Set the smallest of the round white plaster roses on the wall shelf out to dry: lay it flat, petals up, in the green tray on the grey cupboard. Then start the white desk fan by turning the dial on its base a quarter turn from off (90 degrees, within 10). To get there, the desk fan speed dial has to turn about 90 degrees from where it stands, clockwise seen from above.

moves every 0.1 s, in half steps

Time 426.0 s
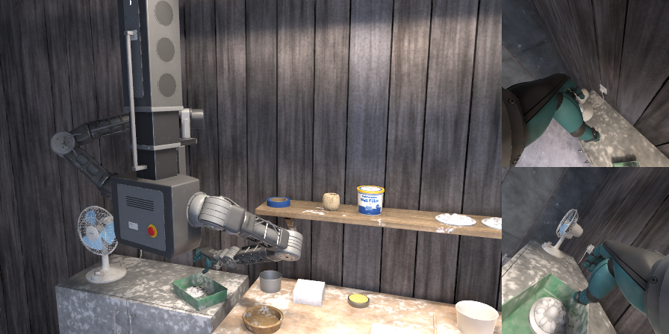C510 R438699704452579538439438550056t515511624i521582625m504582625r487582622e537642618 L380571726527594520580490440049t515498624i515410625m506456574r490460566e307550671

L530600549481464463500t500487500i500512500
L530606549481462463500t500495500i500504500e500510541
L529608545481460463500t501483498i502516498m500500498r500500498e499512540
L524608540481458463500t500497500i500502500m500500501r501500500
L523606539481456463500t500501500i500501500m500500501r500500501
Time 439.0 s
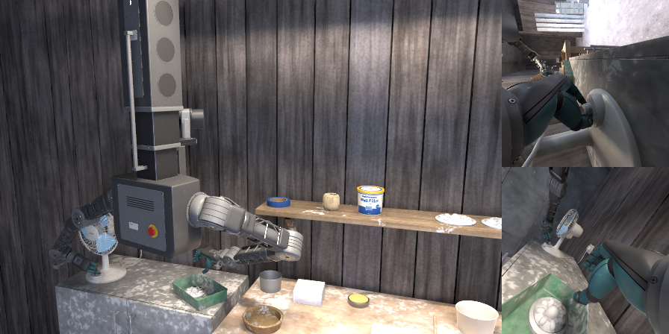C510 R438700704452579538439438550056t515511624i521582625m504582625r487582622e537642618 L296727749555562556428501569014t513472624i514430626m506455562r490457556e307637703

L494498494t500504500i500496500
L488492487t502510500i501492500m500501503r500501502
L476482478i501492499m500501507r500502506
L467472462501496499500i500496500m500502507r500503507
L464462451501490499500m500501507r500502507
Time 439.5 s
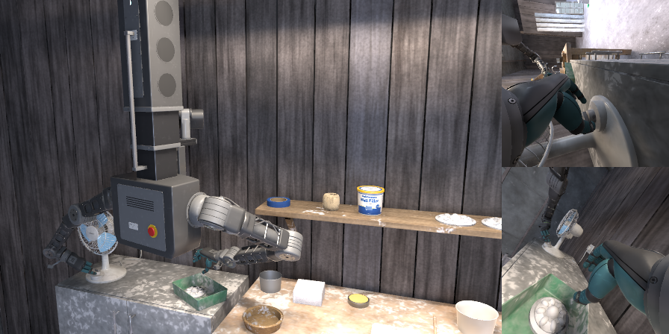C510 R438700704452579538439438550056t515511624i521582625m504582625r487582622e537642618 L291723743554562558426501568027t514482624i515422625m506457569r490459562e304633702

L466448441501482499500i500501500m500500505
L470438437500476500500i500501500m500499504r500500503
L475436436500474500500
L479442440500476500500t501500500
L484454454501482499500
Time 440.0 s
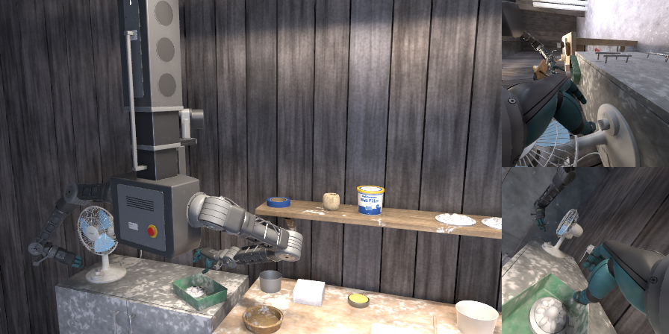C510 R438700704452579538439438550056t515511624i521582625m504582625r487582622e537642618 L283709728540562567414500551028t515483624i515423626m506456574r490460566e300611705

L488468467501488499500
L493484481500494500500
hold
L500498500499500499500
hold
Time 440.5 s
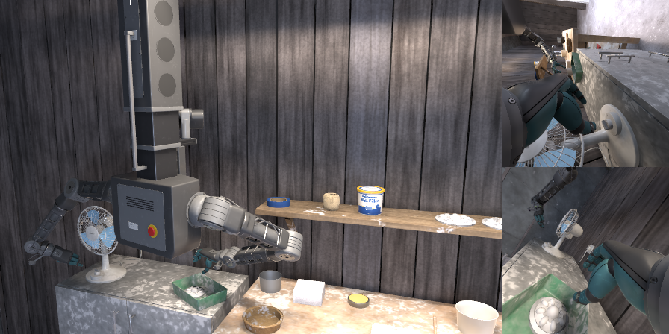C510 R438700704452579538439438550056t515511624i521582625m504582625r487582622e537642618 L282706725538562569412501548028t515483624i515423626m506456574r490460566e300607706

hold
hold
hold
hold
hold
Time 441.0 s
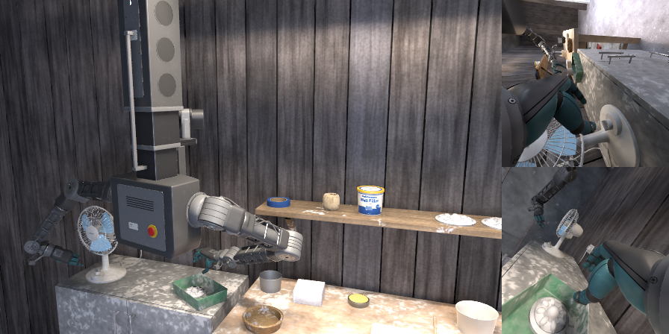C510 R438700704452579538439438550056t515511624i521582625m504582625r487582622e537642618 L282706725538562569412501548028t515483624i515423626m506456574r490460566e300607706

hold
hold
hold
hold
hold
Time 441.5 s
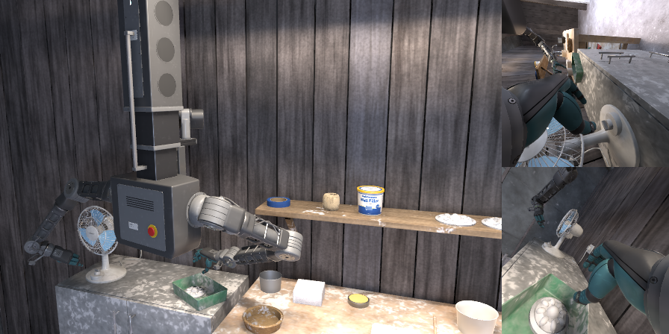C510 R438700704452579538439438550056t515511624i521582625m504582625r487582622e537642618 L282706725538562569412501548028t515483624i515423626m506456574r490460566e300607706

hold
hold
hold
hold
hold
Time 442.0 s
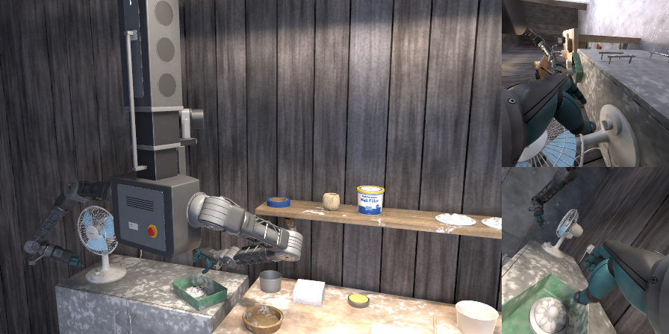C510 R438700704452579538439438550056t515511624i521582625m504582625r487582622e537642618 L282706725538562569412501548028t515483624i515423626m506456574r490460566e300607706

hold
hold
hold
hold
hold
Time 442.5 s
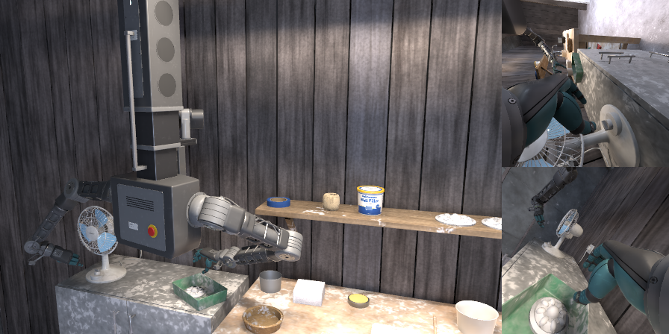C510 R438700704452579538439438550056t515511624i521582625m504582625r487582622e537642618 L282706725538562569412501548028t515483624i515423626m506456574r490460566e300607706

hold
hold
hold
hold
hold
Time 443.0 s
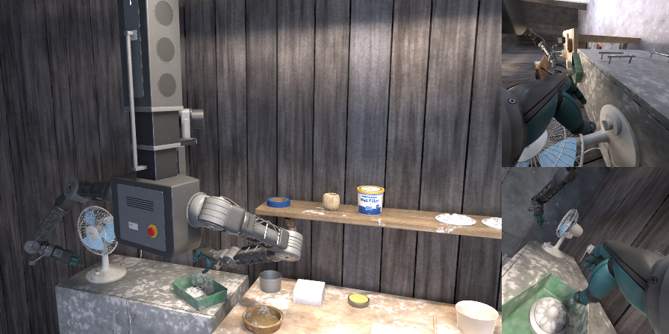C510 R438700704452579538439438550056t515511624i521582625m504582625r487582622e537642618 L282706725538562569412501548028t515483624i515423626m506456574r490460566e300607706

hold
hold
hold
hold
hold
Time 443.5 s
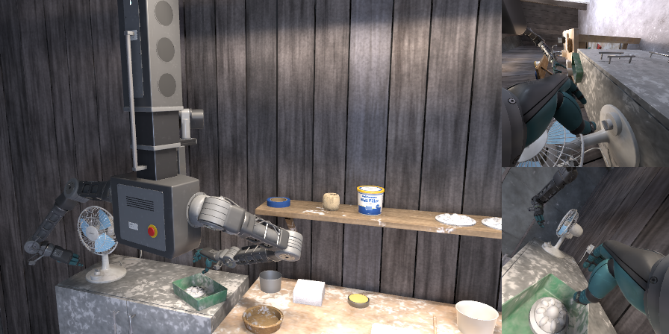C510 R438700704452579538439438550056t515511624i521582625m504582625r487582622e537642618 L282706725538562569412501548028t515483624i515423626m506456574r490460566e300607706

hold
hold
hold
hold
hold
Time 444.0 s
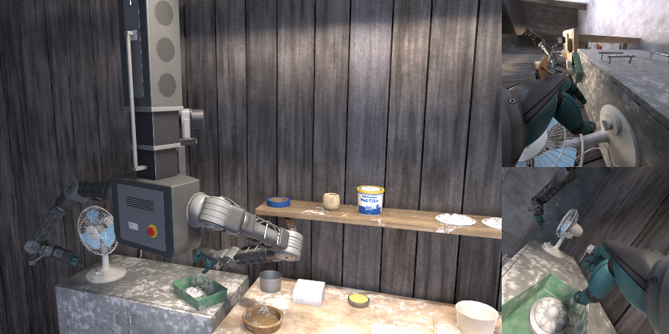C510 R438700704452579538439438550056t515511624i521582625m504582625r487582622e537642618 L282706725538562569412501548028t515483624i515423626m506456574r490460566e300607706

hold
hold
hold
hold
hold
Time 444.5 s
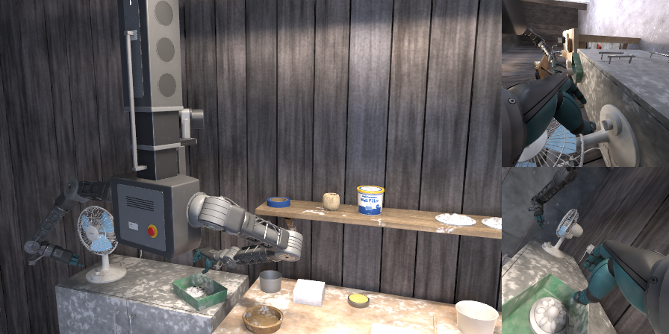C510 R438700704452579538439438550056t515511624i521582625m504582625r487582622e537642618 L282706725538562569412501548028t515483624i515423626m506456574r490460566e300607706

hold
hold
hold
hold
hold
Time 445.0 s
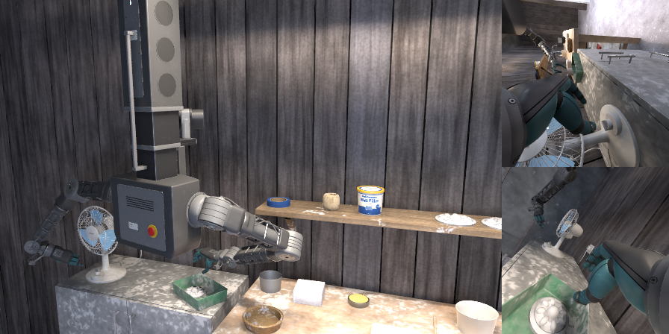C510 R438700704452579538439438550056t515511624i521582625m504582625r487582622e537642618 L282706725538562569412501548028t515483624i515423626m506456574r490460566e300607706

hold
hold
hold
hold
hold
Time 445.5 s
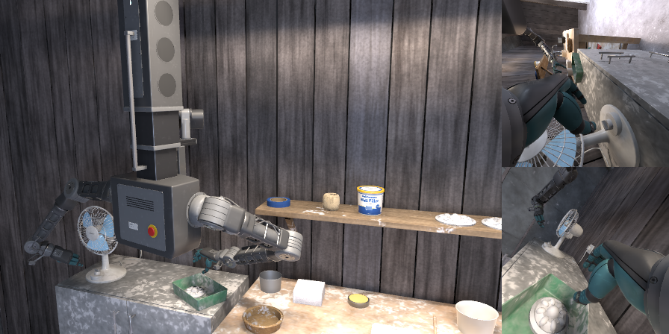C510 R438700704452579538439438550056t515511624i521582625m504582625r487582622e537642618 L282706725538562569412501548028t515483624i515423626m506456574r490460566e300607706

hold
hold
hold
hold
hold
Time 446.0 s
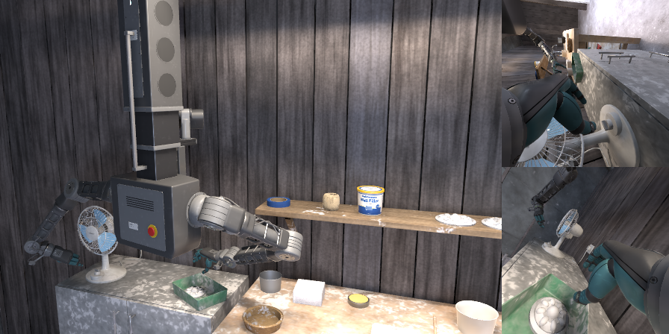C510 R438700704452579538439438550056t515511624i521582625m504582625r487582622e537642618 L282706725538562569412501548028t515483624i515423626m506456574r490460566e300607706

hold
hold
hold
hold
hold
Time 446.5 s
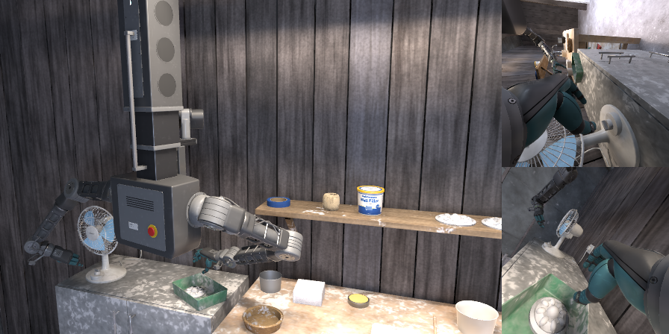C510 R438700704452579538439438550056t515511624i521582625m504582625r487582622e537642618 L282706725538562569412501548028t515483624i515423626m506456574r490460566e300607706

hold
hold
hold
hold
hold
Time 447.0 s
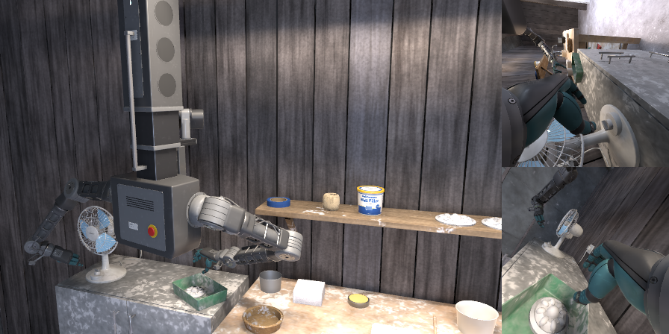C510 R438700704452579538439438550056t515511624i521582625m504582625r487582622e537642618 L282706725538562569412501548028t515483624i515423626m506456574r490460566e300607706

hold
hold
hold
hold
hold
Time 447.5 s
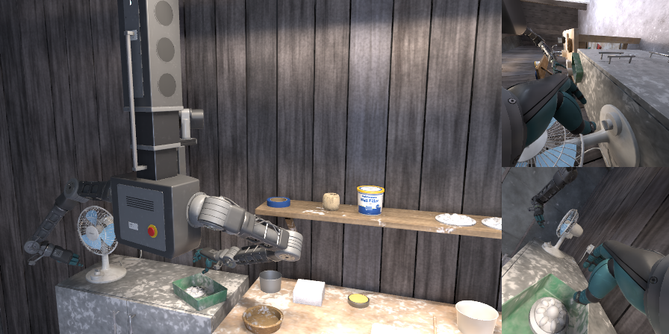C510 R438700704452579538439438550056t515511624i521582625m504582625r487582622e537642618 L282706725538562569412501548028t515483624i515423626m506456574r490460566e300607706

hold
hold
hold
hold
hold
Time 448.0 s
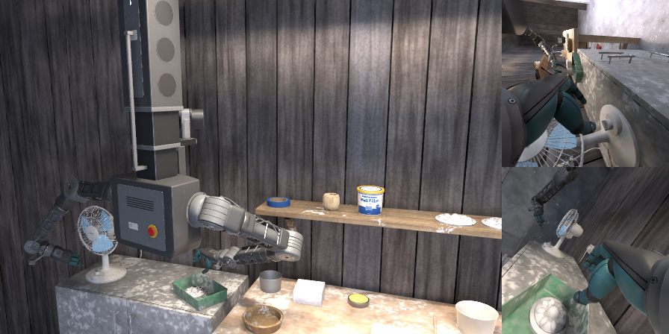C510 R438700704452579538439438550056t515511624i521582625m504582625r487582622e537642618 L282706725538562569412501548028t515483624i515423626m506456574r490460566e300607706

hold
hold
hold
hold
hold
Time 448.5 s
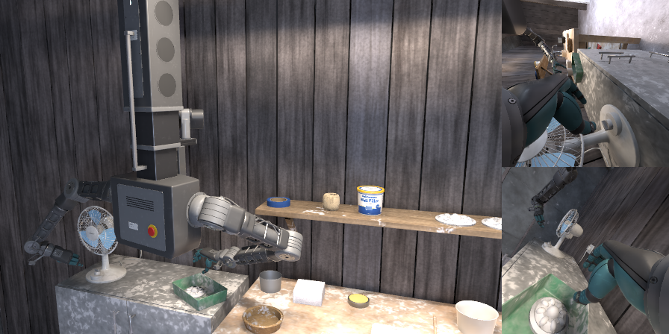C510 R438700704452579538439438550056t515511624i521582625m504582625r487582622e537642618 L282706725538562569412501548028t515483624i515423626m506456574r490460566e300607706

hold
hold
hold
hold
hold
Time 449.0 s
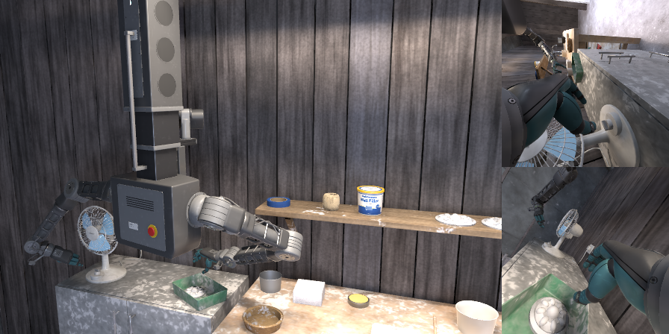C510 R438700704452579538439438550056t515511624i521582625m504582625r487582622e537642618 L282706725538562569412501548028t515483624i515423626m506456574r490460566e300607706

hold
hold
hold
hold
hold
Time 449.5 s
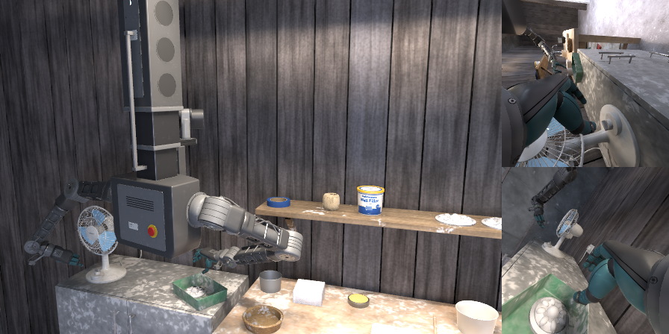C510 R438700704452579538439438550056t515511624i521582625m504582625r487582622e537642618 L282706725538562569412501548028t515483624i515423626m506456574r490460566e300607706

hold
hold
hold
hold
hold
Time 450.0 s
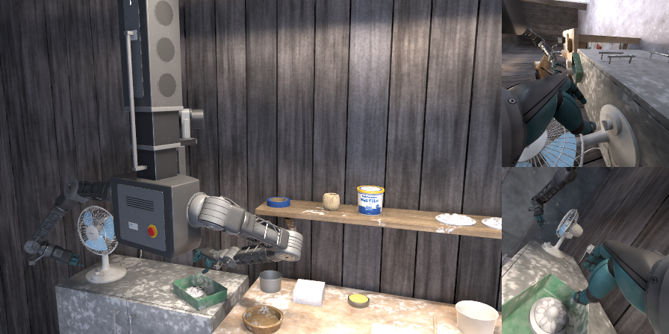C510 R438700704452579538439438550056t515511624i521582625m504582625r487582622e537642618 L282706725538562569412501548028t515483624i515423626m506456574r490460566e300607706

hold
hold
hold
hold
hold
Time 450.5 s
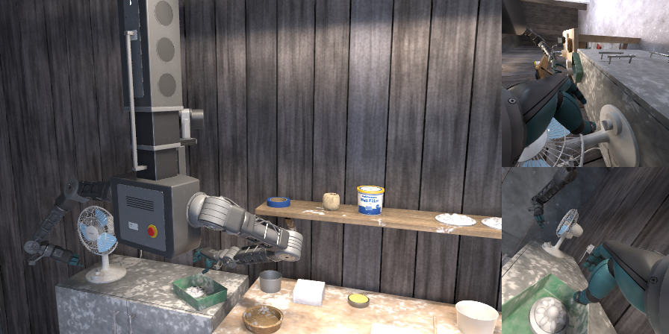C510 R438700704452579538439438550056t515511624i521582625m504582625r487582622e537642618 L282706725538562569412501548028t515483624i515423626m506456574r490460566e300607706

hold
hold
hold
hold
hold
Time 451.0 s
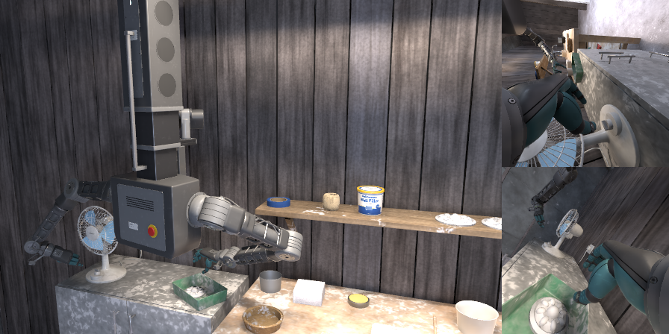C510 R438700704452579538439438550056t515511624i521582625m504582625r487582622e537642618 L282706725538562569412501548028t515483624i515423626m506456574r490460566e300607706

hold
hold
hold
hold
hold
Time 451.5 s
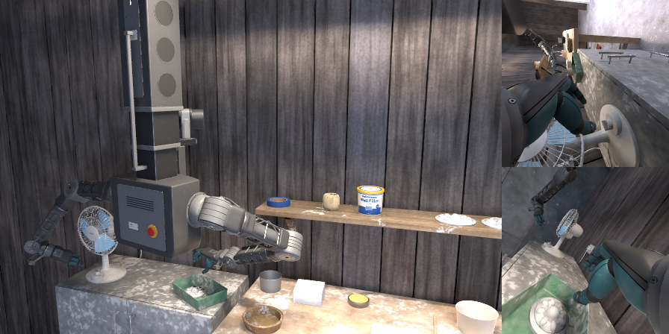C510 R438700704452579538439438550056t515511624i521582625m504582625r487582622e537642618 L282706725538562569412501548028t515483624i515423626m506456574r490460566e300607706

hold
hold
hold
hold
hold
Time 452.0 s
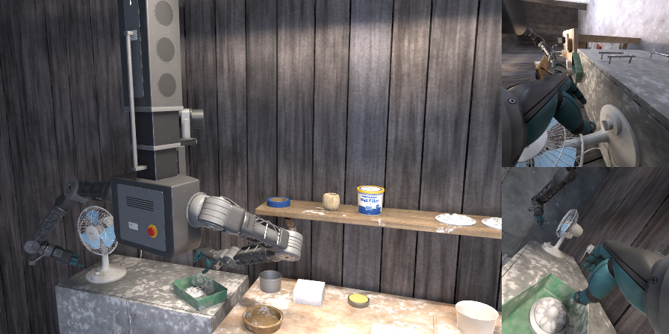C510 R438700704452579538439438550056t515511624i521582625m504582625r487582622e537642618 L282706725538562569412501548028t515483624i515423626m506456574r490460566e300607706

hold
hold
L510512510500494500500
L519526520500488500500
L532540533501482501500
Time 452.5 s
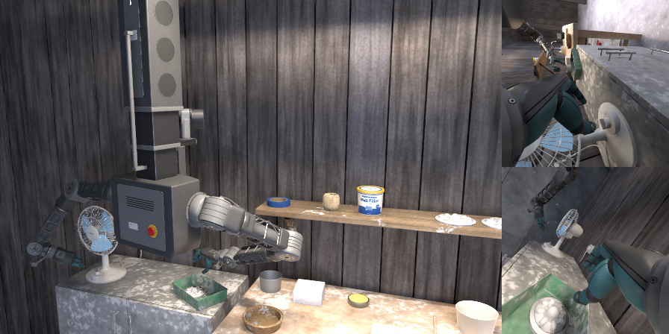C510 R438700704452579538439438550056t515511624i521582625m504582625r487582622e537642618 L284709727535562571410501543028t515483624i515423626m506456574r490460566e300607706

L537550542501480501500
L543556551501476501500
L544558552500474500500
L538552549500478500500
L531544547500484500500
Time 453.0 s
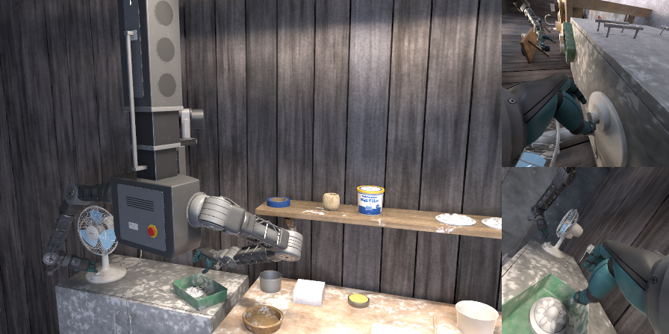C510 R438700704452579538439438550056t515511624i521582625m504582625r487582622e537642618 L294723740520561576403500525028t515483624i515423626m506456574r490460566e300611706

L520530542501490501500
L515520536
L508514528499498501500
L505510526
L502506514
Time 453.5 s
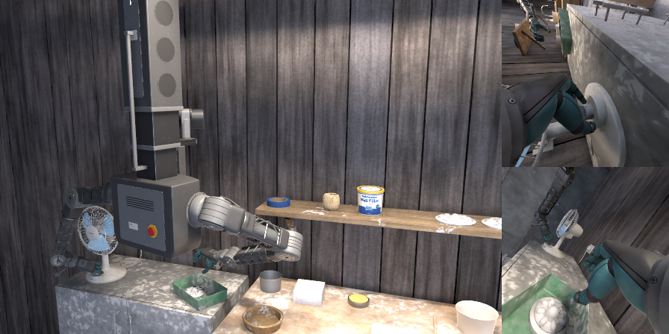C510 R438700704452579538439438550056t515511624i521582625m504582625r487582622e537642618 L296727748517562577402500522028t515483624i515423626m506456574r490460566e301615705

hold
L500500500
hold
hold
hold
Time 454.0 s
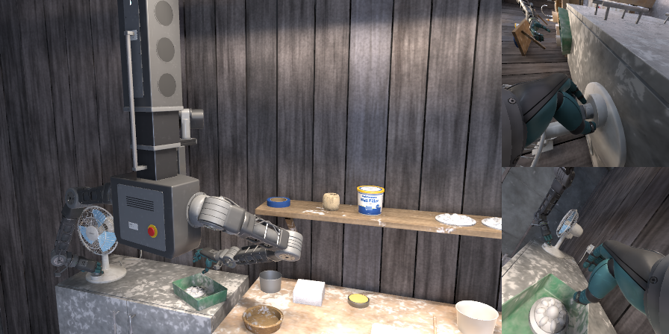C510 R438700704452579538439438550056t515511624i521582625m504582625r487582622e537642618 L296727748517562577402500522028t515483624i515423626m506456574r490460566e301615705

Lt500494500i500507500
Lt500488500i500513500
Li501513500
Lt500489500i501514500
Lt500499500i500504499
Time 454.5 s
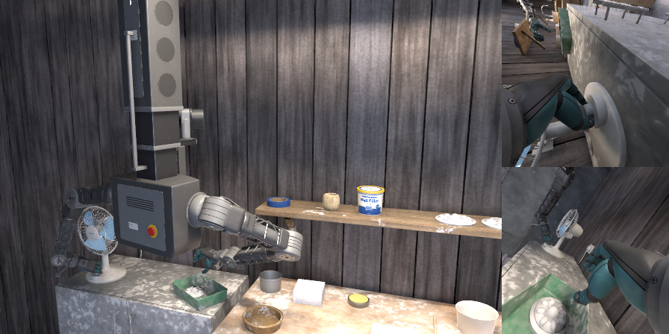C510 R438700704452579538439438550056t515511624i521582625m504582625r487582622e537642618 L297727748517562577402500522014t515474625i515433627m507456574r490460566e301615705

Lt500495498i501509497m500500499r500500499
Lt501489497i502514495m500500497r500500497
Lt502486496i503517495
Lt501486496m500500497r500500497
Lt501485496m500500497r500500497
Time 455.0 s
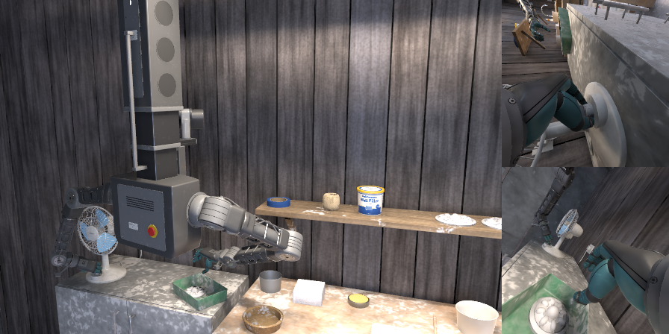C510 R438700704452579538439438550056t515511624i521582625m504582625r487582622e537642618 L297727748517562577402500522013t515473624i515434626m507456571r490460563e301615705

Li502517495m500500497
Lm500500497r500500497
hold
Lm500500497r500499497
hold
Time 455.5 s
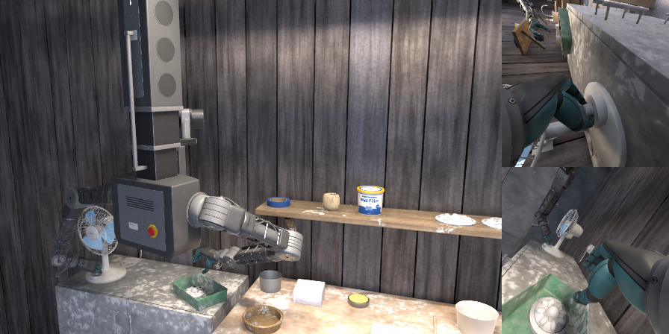C510 R438700704452579538439438550056t515511624i521582625m504582625r487582622e537642618 L297727748517562577402500522013t515473624i515434626m507456566r490459558e301615705

L499500499500496500500
L500500500500492500500m500500497r500499498
L501500499500488500500
L501500499500486500500
L501500499500486500500
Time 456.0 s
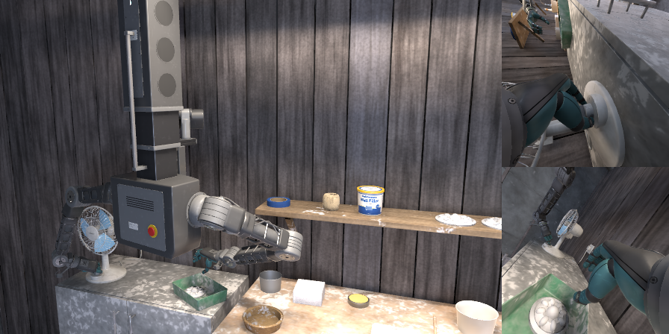C510 R438700704452579538439438550056t515511624i521582625m504582625r487582622e537642618 L297727748511562578401500513013t515473624i515434626m507456563r490458556e301614706

L500500500500488500500
L500500500
hold
hold
hold
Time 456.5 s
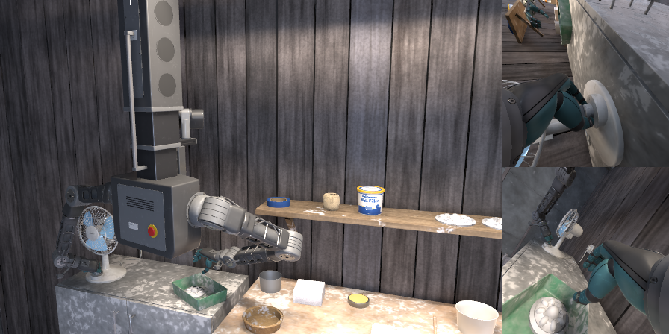C510 R438700704452579538439438550056t515511624i521582625m504582625r487582622e537642618 L297727748507562578400500509013t515473624i515434626m507456563r490458556e301613706

hold
Lt501489498i502513497m500499500r500499500
Lt501496499i501504499
Lt500501500i500499500m500501500r500501500
Lt500503500i500497500m500501500r500501500
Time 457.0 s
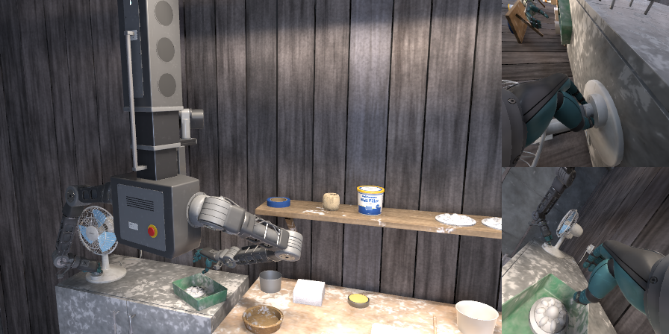C510 R438700704452579538439438550056t515511624i521582625m504582625r487582622e537642618 L297727748507562578400500509015t515475624i515432626m507456563r490458556e301613706

Lt500505500i500495500
Lt500511500i500490499m500500505r500501504
Lt500507500i500492499m500501507r500501505
Lt500504500i500496500m500501507r500500507
Lm499500506r500501506
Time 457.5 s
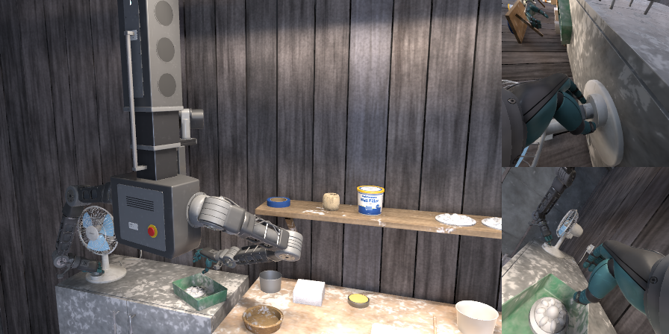C510 R438700704452579538439438550056t515511624i521582625m504582625r487582622e537642618 L297727748507562578400500509028t515483624i515423625m507457569r490459561e301613706

Lm499499505r500501505
hold
hold
L500498497
L499492482500498500500
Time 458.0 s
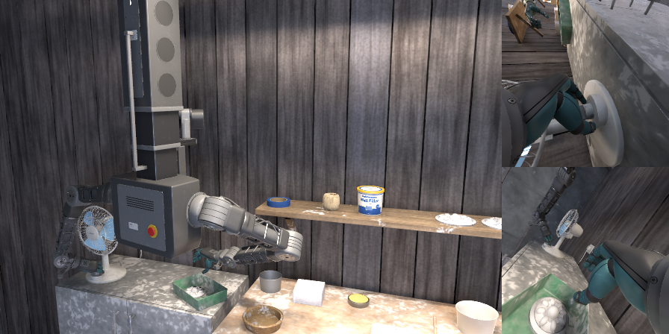C510 R438700704452579538439438550056t515511624i521582625m504582625r487582622e537642618 L297727748507562578400500509028t515483624i515423626m506457574r490460566e301613706

L497484465
L493472449
L489460439
L483446433
L479436429
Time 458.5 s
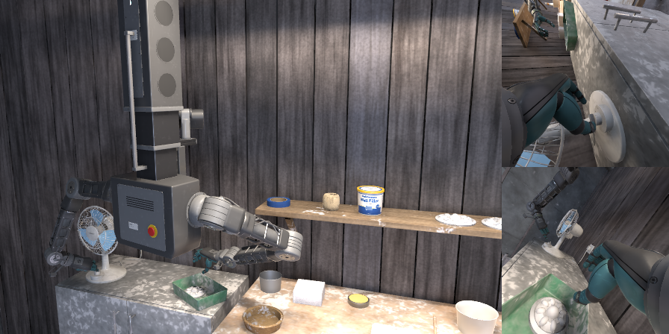C510 R438700704452579538439438550056t515511624i521582625m504582625r487582622e537642618 L295719735506562578400500508028t515483624i515423626m506457574r490460566e301605708

L479436434
L482444443
L487460457
L491472470
L496486484
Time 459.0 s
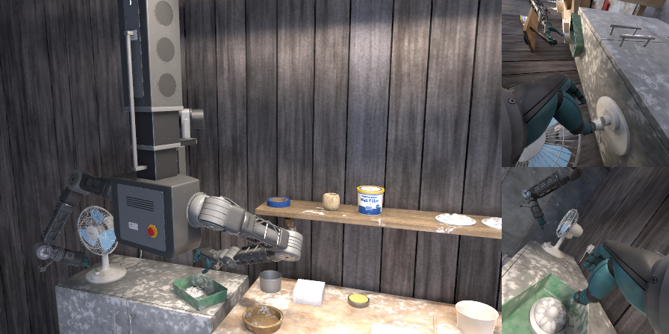C510 R438700704452579538439438550056t515511624i521582625m504582625r487582622e537642618 L290706722506562578400500508028t515483624i515423626m506457574r490460566e303598710

hold
L500500500
hold
L500500500
hold
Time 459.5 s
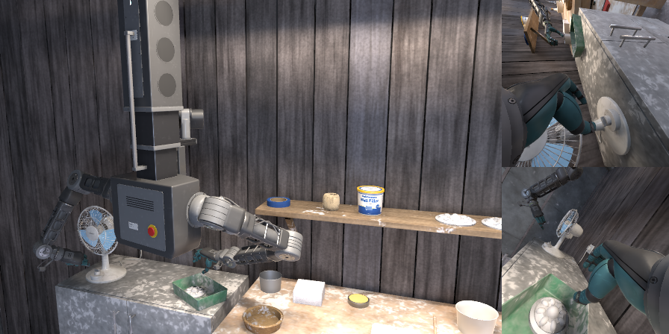C510 R438700704452579538439438550056t515511624i521582625m504582625r487582622e537642618 L290706722507562578400500509028t515483624i515423626m506457574r490460566e303598710

hold
hold
hold
hold
hold
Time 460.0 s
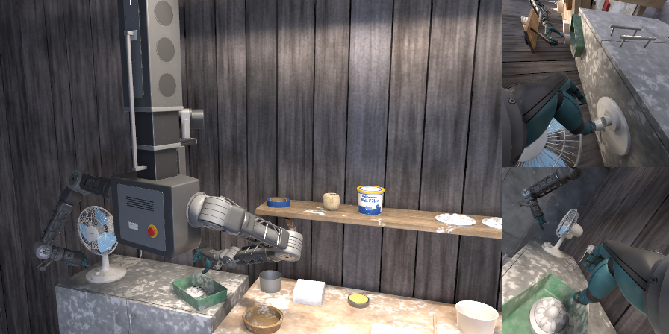C510 R438700704452579538439438550056t515511624i521582625m504582625r487582622e537642618 L290706722507562578400500508028t515483624i515423626m506457574r490460566e303598710

hold
hold
hold
hold
hold
